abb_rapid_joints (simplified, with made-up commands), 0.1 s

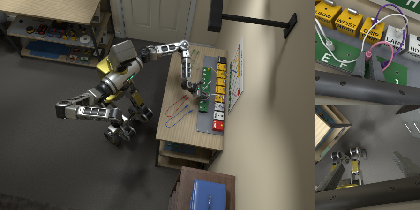R joints -7 126 31 107 -49 96 -148, 339 -318 335, 0 0 -100, 0 -100 0, 110. L joints 91 61 -113 110 -150 77 106, 524 384 79, 60 49 -63, 64 -77 0, 12. Torso joints 325. Base. Camera 836 -627 1634, -30 39 -87, 77 64 3
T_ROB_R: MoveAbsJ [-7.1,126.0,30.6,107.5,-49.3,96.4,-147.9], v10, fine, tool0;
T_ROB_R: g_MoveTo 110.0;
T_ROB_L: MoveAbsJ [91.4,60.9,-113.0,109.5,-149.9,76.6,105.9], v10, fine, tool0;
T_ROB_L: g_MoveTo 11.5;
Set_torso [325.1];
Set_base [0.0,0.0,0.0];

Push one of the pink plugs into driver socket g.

T_ROB_L: MoveAbsJ [89.8,60.4,-113.3,108.7,-151.4,75.9,107.2], v80, fine, tool0;
T_ROB_L: g_MoveTo 0.0;
